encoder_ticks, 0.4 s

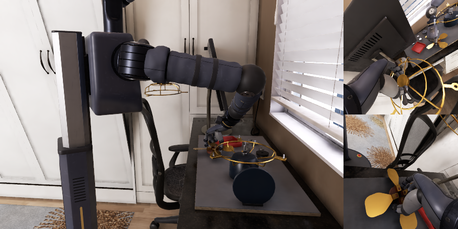R joints 81 31 -113 87 123 -43 -74, 492 -57 40, 0 0 -100, -32 95 0, 36, tips 15 12 124, 15 81 125, 6 45 62, -10 42 56, -22 42 51. L joints 90 99 -71 135 97 -66 9, 405 322 325, 0 0 -100, -87 49 1, 33, tips 15 -23 124, 23 -71 125, 7 -72 125, -10 -43 56, -22 -42 51. Torso joints 711. Base. Camera -117 -932 454, 41 89 -23, 91 -42 -2
2972,2398,765,3039,3446,1556,1202,36,15,12,124,15,81,125,6,45,62,-10,42,56,-22,42,51,3069,3170,1243,3581,3156,1299,2145,33,15,-23,124,23,-71,125,7,-72,125,-10,-43,56,-22,-42,51,711,0,0,2048

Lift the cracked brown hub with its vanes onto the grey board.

2947,2391,771,3019,3440,1562,1188,21,17,33,121,17,60,122,6,45,62,-11,42,57,-22,42,50,3069,3170,1243,3581,3156,1299,2146,18,17,-43,119,24,-63,123,5,-62,122,-10,-43,56,-21,-42,51,711,0,0,2048
